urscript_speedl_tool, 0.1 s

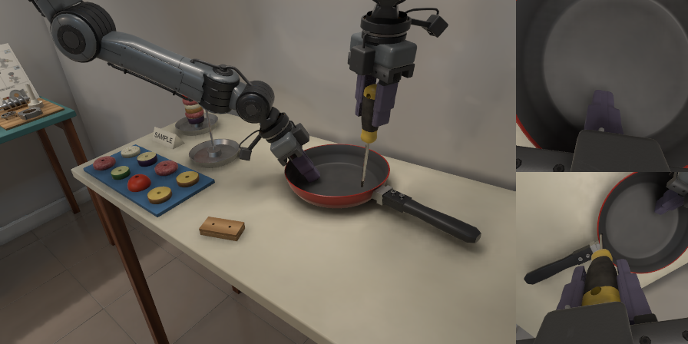R 161 264 603, -8 99 9, -43 -11 90, 33. L 68 454 735, 51 86 -5, -11 0 -99, 0. Base. Camera 475, -6 51 86, 99 12 0

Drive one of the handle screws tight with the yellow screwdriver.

speedl(in_tool([-0.082, -0.063, -0.009, 0.26, 0.01, -1.38]), a=5) # right
rq_move(193) # right
speedl(in_tool([0.000, 0.000, 0.000, 0.00, 0.00, 0.00]), a=5) # left
rq_move(255) # left
set_base([0.000, 0.000, 0.00])
